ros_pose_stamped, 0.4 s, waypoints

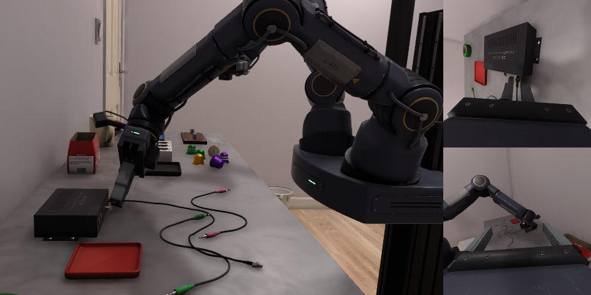R 397 -120 1074, 40 91 -7, 91 -40 1, 110. L 608 229 825, 26 63 -73, 0 -76 -65, 14. Camera 538 958 1058, -15 -97 -18, -99 14 6
right_pose: {position: {x: 0.3972, y: -0.1205, z: 1.0739}, orientation: {x: -0.612, y: -0.401, z: -0.572, w: 0.371}}
right_gripper: {position: 0.1100}
left_pose: {position: {x: 0.6081, y: 0.2288, z: 0.8249}, orientation: {x: -0.930, y: 0.047, z: -0.121, w: 0.343}}
left_gripper: {position: 0.0144}

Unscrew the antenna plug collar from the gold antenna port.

right_pose: {position: {x: 0.3972, y: -0.1211, z: 1.0738}, orientation: {x: -0.611, y: -0.402, z: -0.573, w: 0.370}}
left_pose: {position: {x: 0.6076, y: 0.2261, z: 0.8238}, orientation: {x: -0.879, y: 0.062, z: -0.115, w: 0.458}}
